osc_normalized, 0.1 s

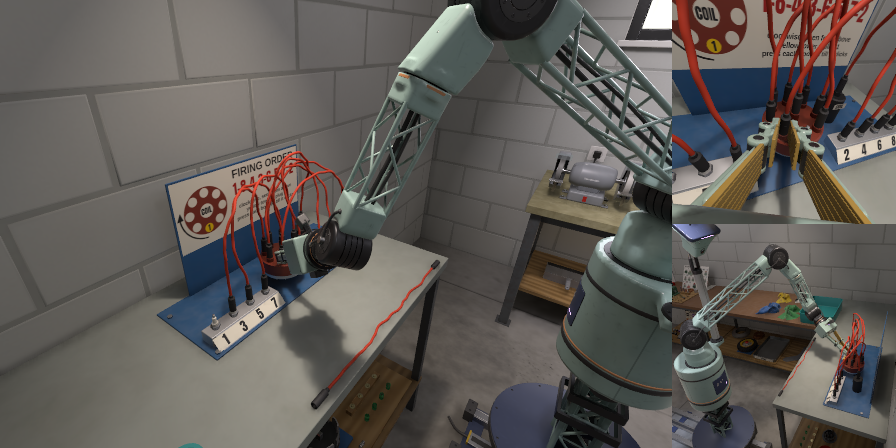R 832 446 125, 78 -33 -53, -38 -92 0, 16. Base. Camera 249 1042 661, 51 -73 -47, -81 -58 2

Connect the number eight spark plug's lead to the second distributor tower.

[0.000, 0.000, 0.000, 0.000, 0.000, 0.000, 0.70, 0.000, 0.000, 0.000]
